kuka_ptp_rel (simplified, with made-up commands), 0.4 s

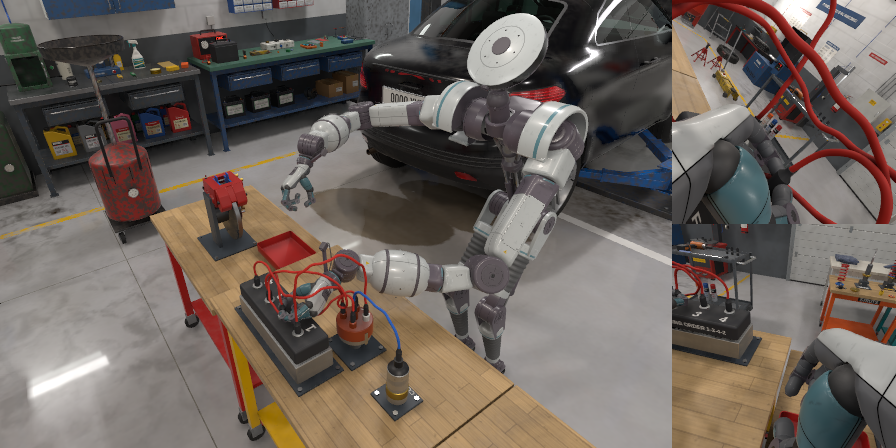R joints 62 75 -40 111 74 -50 44, 697 -371 194, 3 42 -91, 100 -6 0, 16, tips 24 33 133, 26 84 135, 9 54 93. L joints 66 8 -42 72 -34 -55 147, 1013 25 146, 88 -39 -28, -41 -91 -1, 2, tips 26 -42 132, 27 -74 134, 9 -56 79. Torso joints 468. Base. Camera 1385 903 1009, -47 -71 -52, -82 57 -4

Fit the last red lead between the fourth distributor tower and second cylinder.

R: PTP_REL {A1 -0.15, A2 0.30, A3 0.05, A4 0.31, A5 0.01, A6 0.21, A7 0.17}
R: GRIP(15.8)
L: PTP_REL {A1 0.15, A2 0.15, A3 0.46, A4 1.45, A5 0.83, A6 -0.87, A7 -1.45}
L: GRIP(0.0)
